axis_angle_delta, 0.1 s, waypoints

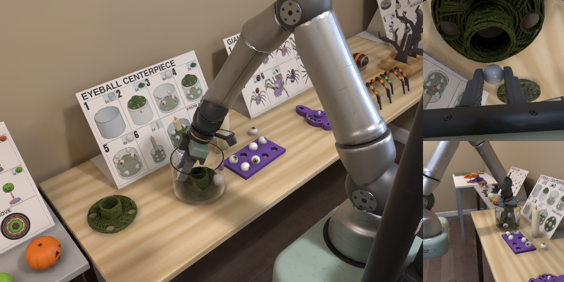R 508 154 69, 22 37 -90, -86 52 0, 27. Base. Camera -196 608 788, 63 -50 -60, -64 -76 -4

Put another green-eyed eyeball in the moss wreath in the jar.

position: 0.4 0.6 -3.0; rotation: 0.09 -0.43 0.90 0.5; gripper: 0.0
base: 0.0 0.0 0.0
